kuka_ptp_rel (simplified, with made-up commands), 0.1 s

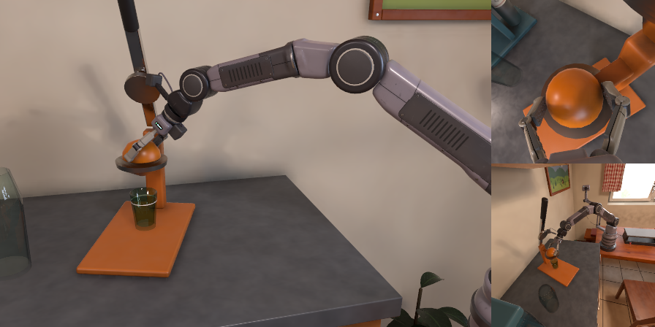R joints -7 52 55 1 31 0, 707 91 183, 67 9 -74, 13 -99 -1, 72. Camera 78 765 478, 47 -82 -33, -86 -50 1

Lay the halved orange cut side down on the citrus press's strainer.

PTP_REL {A1 0.02, A2 0.02, A3 0.06, A4 0.02, A5 -0.08, A6 -0.03}
GRIP(69.0)
